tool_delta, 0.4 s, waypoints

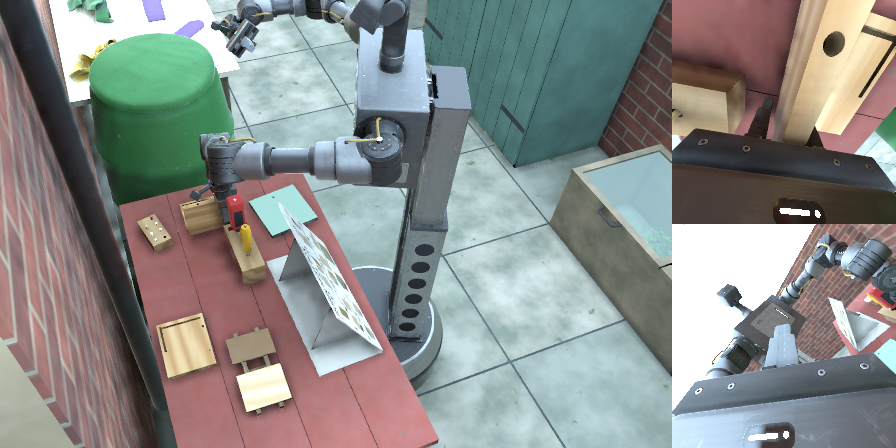R -222 1151 1720, 37 -26 -89, -59 68 -44, 0. L -296 1524 1361, 0 100 1, -38 -1 93, 32. Base. Camera 1576, 3 75 66, 100 -4 0

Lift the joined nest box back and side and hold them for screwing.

R500500500500500500501 L500500501500500500470 B500500500
